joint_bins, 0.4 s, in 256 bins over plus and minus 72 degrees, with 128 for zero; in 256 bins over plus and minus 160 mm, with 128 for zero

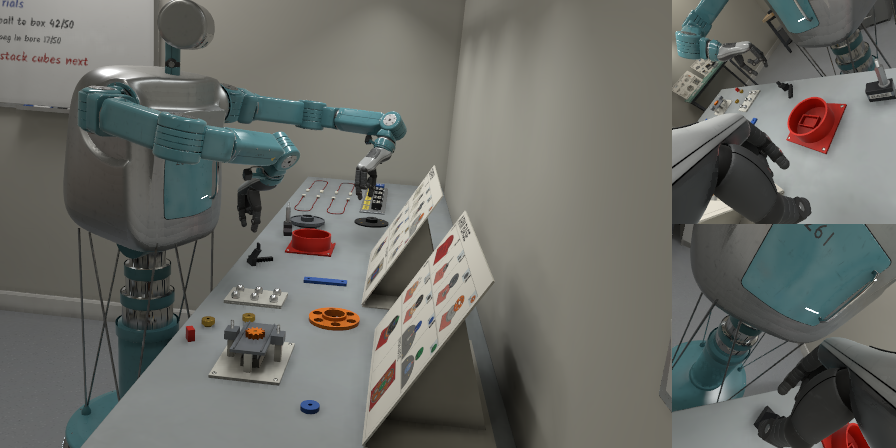R joints 95 23 -98 102 122 -73 -79, 339 -30 119, -1 -1 -100, -87 49 0, 21, tips 15 22 125, 15 71 126, 6 43 74. L joints 83 66 -74 74 120 -91 -92, 466 401 146, 0 1 -100, 17 99 1, 24, tips 15 -20 125, 15 -74 125, 6 -43 74. Torso joints 280. Base. Camera 1184 -1386 533, -40 88 -24, 90 43 7

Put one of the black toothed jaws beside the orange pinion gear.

125 113 126 117 124 138 138 55 128 128 128 128 128 128 128 128 128 128 128 128 128 128 128 128 64 128 128 128 128 128 128 128 128 128 128 128 128 128
